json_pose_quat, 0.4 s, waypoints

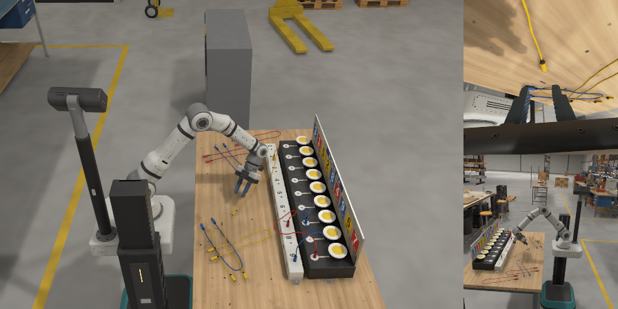R 130 -439 95, -47 40 -78, -65 -76 0, 32. Base. Camera -1344 -327 1480, 79 -4 -62, -4 -100 1
{"arm": {"position": [0.130, -0.439, 0.095], "rotation": [0.112, -0.887, 0.325, 0.309], "gripper": 0.032}, "base": [0.000, 0.000, 0.000]}

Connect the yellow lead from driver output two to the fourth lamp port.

{"arm": {"position": [0.091, -0.415, 0.015], "rotation": [0.114, -0.879, 0.283, 0.366]}}
